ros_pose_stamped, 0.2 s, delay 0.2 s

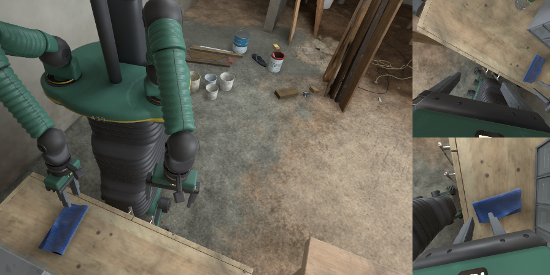R 457 -16 926, 16 -1 -99, 98 -10 16, 40. L 457 328 1063, 1 -14 -99, 9 -99 14, 110. Base. Camera 824 449 1807, -64 -6 -77, -18 98 7
right_pose: {position: {x: 0.4567, y: -0.0165, z: 0.9258}, orientation: {x: 0.739, y: 0.669, z: 0.054, w: 0.057}}
right_gripper: {position: 0.0398}
left_pose: {position: {x: 0.4567, y: 0.3282, z: 1.0625}, orientation: {x: 0.997, y: 0.043, z: 0.001, w: 0.069}}
left_gripper: {position: 0.1100}
base: {forward: 0.0000, left: 0.0000, turn_left: 0.000}

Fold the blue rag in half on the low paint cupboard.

right_pose: {position: {x: 0.4598, y: -0.0196, z: 0.8957}, orientation: {x: 0.732, y: 0.677, z: 0.053, w: 0.057}}
left_pose: {position: {x: 0.4567, y: 0.3280, z: 1.0626}, orientation: {x: 0.997, y: 0.043, z: 0.002, w: 0.070}}
